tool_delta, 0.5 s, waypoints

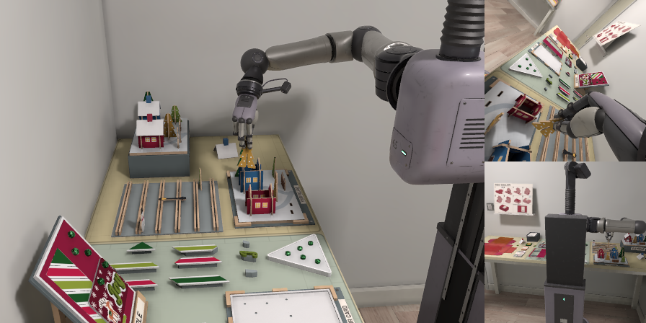R 17 453 1056, -2 100 -5, -27 -5 -96, 0, tips 12 33 105, 20 43 106, 5 44 106, -9 36 47. Base. Camera 614, 1 43 90, 100 -1 0

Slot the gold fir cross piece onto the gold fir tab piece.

R568474502499503458500t502513496i498495498m500494497r500501500
